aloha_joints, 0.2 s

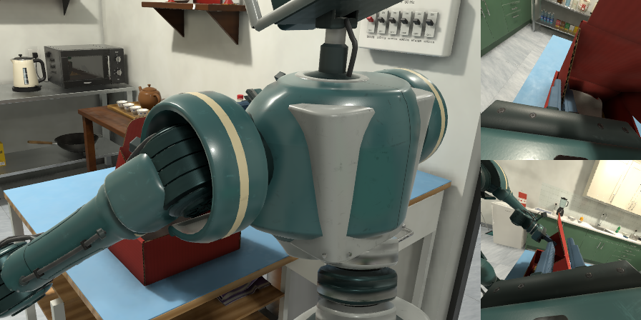R joints 68 69 -74 105 -6 54 56, 434 -150 319, 2 100 1, 86 -2 50, 26. L joints 44 37 -72 137 -11 -99 79, 445 118 183, 90 5 -42, 7 -100 5, 3. Torso joints 404. Base. Camera -368 501 570, 72 -61 -33, -64 -77 3
[0.767, 0.639, -1.260, 2.384, -0.184, -1.719, 1.373, 0.03, 1.181, 1.205, -1.294, 1.824, -0.106, 0.945, 0.973, 0.24, 0.404, 0.000, 0.000, 0.000]

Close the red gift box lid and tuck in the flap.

[0.768, 0.636, -1.261, 2.380, -0.183, -1.726, 1.372, 0.04, 1.184, 1.193, -1.295, 1.830, -0.112, 0.927, 0.977, 0.24, 0.404, 0.000, 0.000, 0.000]
